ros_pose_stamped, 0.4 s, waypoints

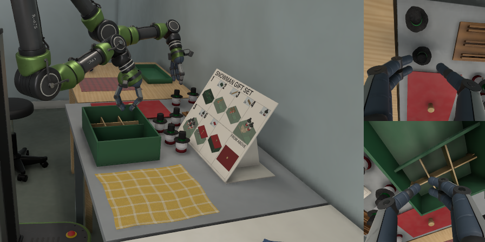R 381 69 118, -6 4 -100, -98 17 6, 14, tips 0 -16 145, 12 15 147, -12 15 146. L 632 426 131, 14 3 -99, 21 -98 0, 45, tips 0 32 146, 12 -30 147, -12 -30 147. Base. Camera 324 -1352 636, 18 91 -37, 98 -16 8
right_pose: {position: {x: 0.3806, y: 0.0692, z: 0.1183}, orientation: {x: 0.643, y: -0.765, z: -0.034, w: 0.010}}
right_gripper: {position: 0.0135}
right_thumb: {thumb_x: 0.0000, thumb_y: -0.0156, thumb_z: 0.1453}
right_index: {index_x: 0.0115, index_y: 0.0154, index_z: 0.1469}
right_middle: {middle_x: -0.0115, middle_y: 0.0147, middle_z: 0.1465}
left_pose: {position: {x: 0.6319, y: 0.4257, z: 0.1315}, orientation: {x: -0.992, y: -0.104, z: -0.069, w: 0.006}}
left_gripper: {position: 0.0445}
left_thumb: {thumb_x: 0.0000, thumb_y: 0.0317, thumb_z: 0.1457}
left_index: {index_x: 0.0115, index_y: -0.0299, index_z: 0.1469}
left_middle: {middle_x: -0.0115, middle_y: -0.0299, middle_z: 0.1469}
base: {forward: 0.0000, left: 0.0000, turn_left: 0.000}

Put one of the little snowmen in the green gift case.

right_pose: {position: {x: 0.4015, y: 0.0747, z: 0.1415}, orientation: {x: 0.367, y: -0.921, z: -0.055, w: -0.117}}
right_gripper: {position: 0.0416}
right_thumb: {thumb_x: 0.0000, thumb_y: -0.0313, thumb_z: 0.1453}
right_index: {index_x: 0.0115, index_y: 0.0301, index_z: 0.1463}
right_middle: {middle_x: -0.0115, middle_y: 0.0302, middle_z: 0.1465}
left_pose: {position: {x: 0.6319, y: 0.4255, z: 0.1317}, orientation: {x: -0.992, y: -0.104, z: -0.069, w: 0.005}}
left_gripper: {position: 0.0447}
left_thumb: {thumb_x: 0.0000, thumb_y: 0.0317, thumb_z: 0.1459}
left_index: {index_x: 0.0115, index_y: -0.0303, index_z: 0.1472}
left_middle: {middle_x: -0.0115, middle_y: -0.0303, middle_z: 0.1472}
base: {forward: -0.0002, left: 0.0001, turn_left: 0.000}
